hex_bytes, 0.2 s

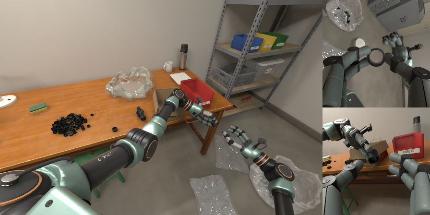R 334 506 413, -56 -14 82, 80 18 58, 44, tips 0 -31 146, 12 30 147, -12 30 147. L 272 501 475, 83 46 -31, 24 -80 -56, 21, tips 0 21 144, 12 -17 146, -12 -18 146. Head 25 40. Camera 1373, 0 65 76, 100 0 0

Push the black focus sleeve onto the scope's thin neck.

76C7F37E38298EE685A76800800800800800800800800800800800800800800800F28800800800800800800800800800800800
